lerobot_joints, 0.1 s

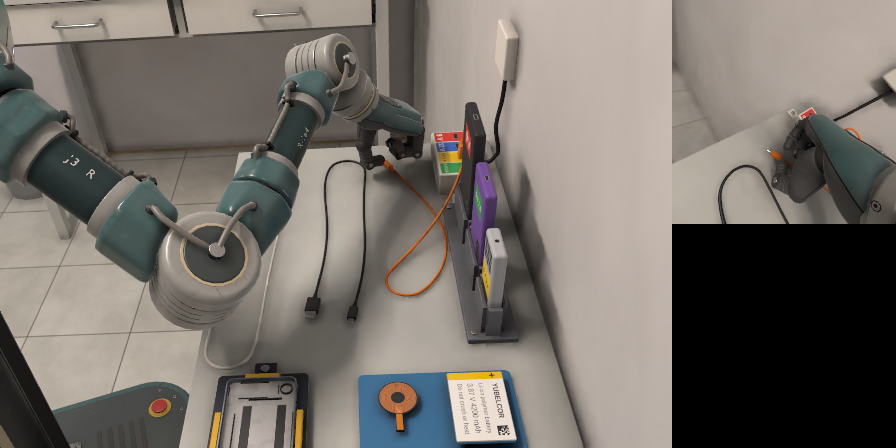R joints 45 38 -52 106 33 -77 43, 577 -97 10, 1 1 -100, 99 15 1, 8, tips 18 31 106, 18 63 108, 6 44 74, -10 40 66, -21 39 60. Torso joints 682. Base. Camera 253 -896 597, 22 75 -63, 94 -33 -6
{"j1.pos": 45.3, "j2.pos": 38.0, "j3.pos": -51.5, "j4.pos": 105.9, "j5.pos": 33.2, "j6.pos": -76.6, "j7.pos": 43.3, "grip.pos": 8, "thumb_x.pos": 17.8, "thumb_y.pos": 30.6, "thumb_z.pos": 106.3, "index_x.pos": 18.0, "index_y.pos": 63.1, "index_z.pos": 108.0, "middle_x.pos": 6.2, "middle_y.pos": 43.5, "middle_z.pos": 74.2, "ring_x.pos": -9.8, "ring_y.pos": 40.2, "ring_z.pos": 66.4, "little_x.pos": -21.3, "little_y.pos": 38.8, "little_z.pos": 60.0, "t1.pos": 681.6, "forward.pos": 0.0, "left.pos": 0.0, "turn_left.pos": 0.0}

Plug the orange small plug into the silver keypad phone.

{"j1.pos": 44.7, "j2.pos": 37.9, "j3.pos": -51.7, "j4.pos": 105.5, "j5.pos": 32.6, "j6.pos": -75.9, "j7.pos": 43.3, "grip.pos": 8, "thumb_x.pos": 17.3, "thumb_y.pos": 30.5, "thumb_z.pos": 105.8, "index_x.pos": 17.2, "index_y.pos": 63.6, "index_z.pos": 107.4, "middle_x.pos": 6.2, "middle_y.pos": 43.5, "middle_z.pos": 74.1, "ring_x.pos": -10.6, "ring_y.pos": 40.2, "ring_z.pos": 66.2, "little_x.pos": -21.0, "little_y.pos": 38.8, "little_z.pos": 60.2, "t1.pos": 681.6, "forward.pos": -0.2, "left.pos": -0.1, "turn_left.pos": 0.0}
